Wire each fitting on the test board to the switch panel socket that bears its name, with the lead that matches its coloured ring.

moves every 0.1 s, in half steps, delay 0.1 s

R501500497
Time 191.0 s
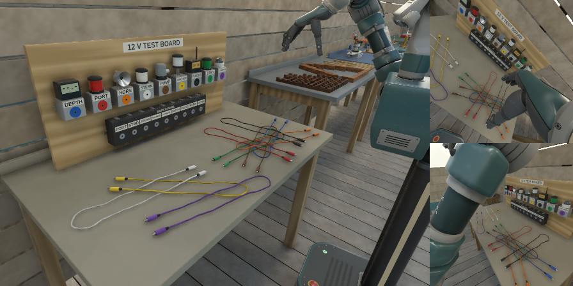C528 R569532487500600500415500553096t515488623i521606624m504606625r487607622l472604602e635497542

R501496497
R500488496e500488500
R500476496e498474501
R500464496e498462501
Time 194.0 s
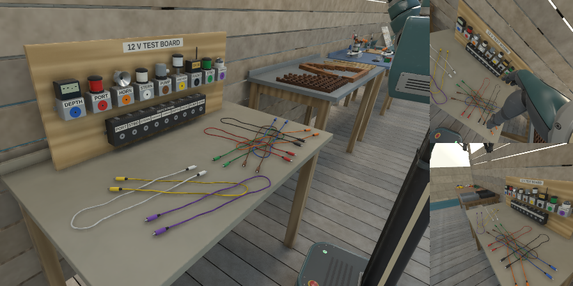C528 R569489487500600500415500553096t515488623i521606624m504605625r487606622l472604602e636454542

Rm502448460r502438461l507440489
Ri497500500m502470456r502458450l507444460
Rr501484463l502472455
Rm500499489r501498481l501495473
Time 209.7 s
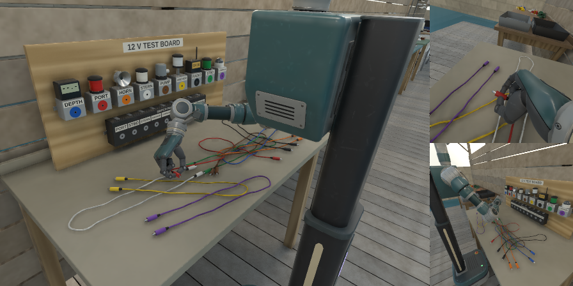C528 R474625430533590470433500426001t519535606i519556608m506545562r490544556l478542550e551586482

hold
hold
hold
hold
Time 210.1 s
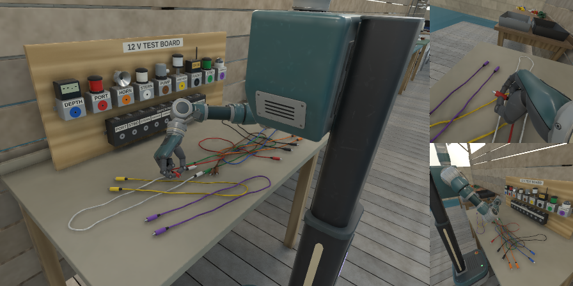C528 R474625430533590470433500426001t519535606i519556608m506545562r490544556l478542550e551586482

hold
R495498504502512499500
R489496512503524498500
R484496518503538495500
R482496522505548493500t500517491i504483489
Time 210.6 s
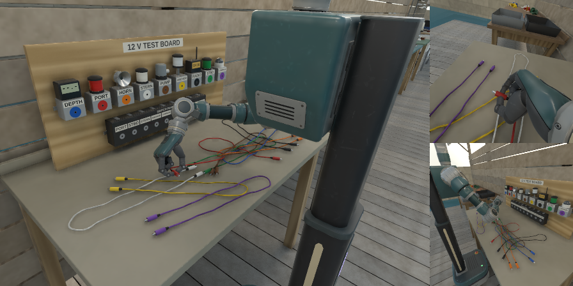C528 R472625432531590468425502434001t519535606i519556608m506545562r490544556l478542550e552586483

R479494525507552492500t500515492i503485490
R479494525504552492500t501517491i504483489
R477494526504552492500t502520488i504481486
R479496525504552492500t501516491i503484489r500500499
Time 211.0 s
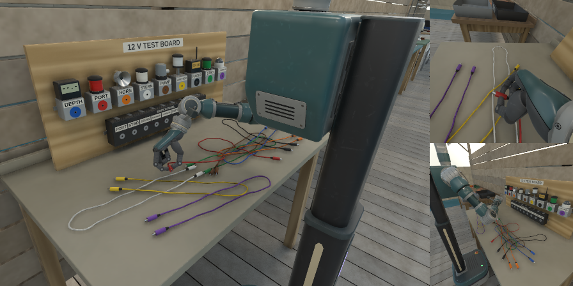C528 R467624437522589460406508467001t517535606i519556608m506545562r490544556l478542550e557587483

R479496525503552490500t502515492
R479494525501552492500i503485490
R477494523500552490500
R479494522500552490500
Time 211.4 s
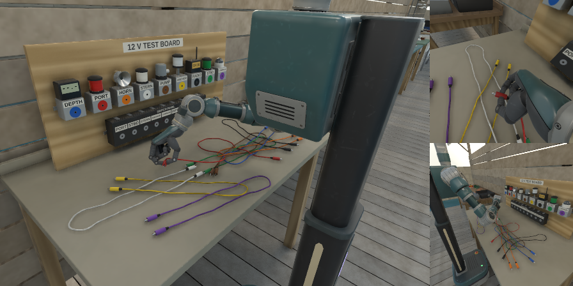C528 R462623442513589456401514500001t517535606i519556608m506545562r490544555l478542550e560588481

R480496523498552491500
R480496523498552491500
R477494523498552491500
R477494523497552492500
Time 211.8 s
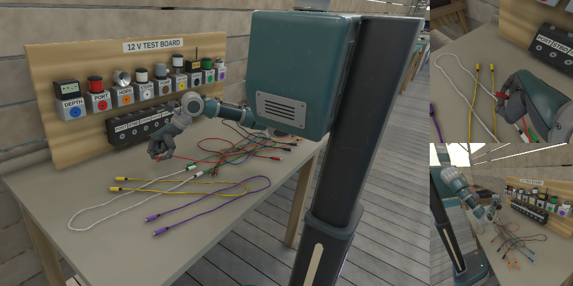C528 R456622448499588452411522540001t517535606i519556608m506545562r490544555l478542550e559592476

R480496523495552491500t503517490i504483489
R480496523494552492500t502515491i503485490
R479494522495550494500
R479496522495550494500
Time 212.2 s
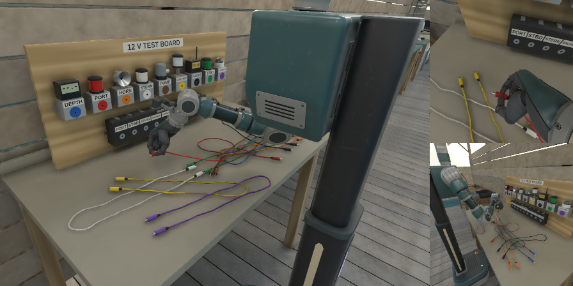C528 R451621453485586451434528570001t517535606i519556608m506545562r490544555l478542550e555595470

R479496522493552495500t503517490i503483489
R479496522493552495500e468502482
R479494519492552496500e467490506
R478494520492552496500t503515491i503485490e466482519
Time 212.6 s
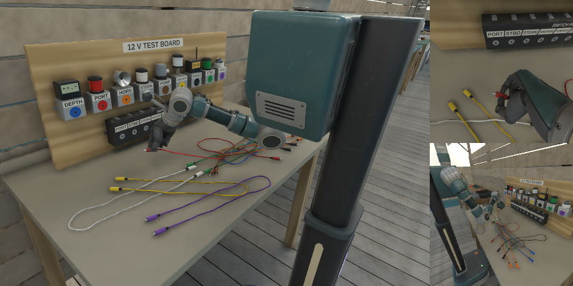C528 R447620458473585455461533586001t517535606i519556608m506545562r490544555l478542550e549596464

R479496522492552496500e465480520
R478496520490552497500e463480521
R478496520492552499500e463482511
R478496520493552501500e462488494
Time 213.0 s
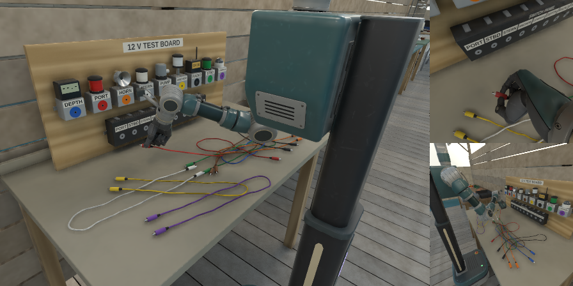C528 R441619464457582464500541591001t517535606i519556608m506545562r490544555l478542550e542593467

R478498517491552502500e461488493
R478502517491552502500e461488493
R476502519491552502500e459490481
R472504520492550503500e456492471
